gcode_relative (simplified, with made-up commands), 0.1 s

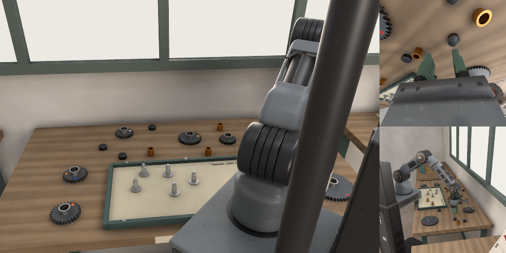R 125 -512 71, 0 0 -100, -95 -31 0, 40. Base. Camera -138 577 710, 50 -70 -51, -81 -59 2

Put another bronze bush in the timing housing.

G91 G1 X-17.0 Y-18.8 Z-2.3
